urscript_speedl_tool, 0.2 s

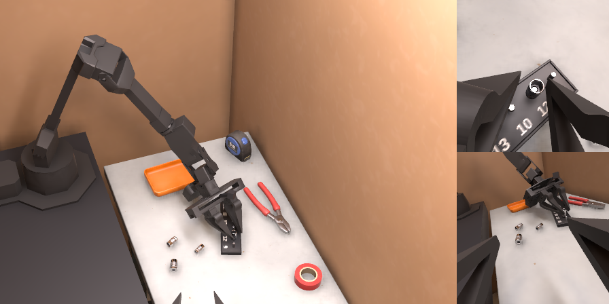R -18 1299 883, -2 10 99, 100 -7 3, 66. L 60 1384 1131, 49 68 -55, -76 1 -65, 25. Camera 2215, 2 70 71, 100 -3 0

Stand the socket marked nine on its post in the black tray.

speedl(in_tool([0.000, 0.000, 0.000, 0.00, 0.00, 0.00]), a=5) # right
rq_move(0) # right
speedl(in_tool([0.001, 0.004, 0.002, -0.01, 0.00, -0.01]), a=5) # left
rq_move(247) # left
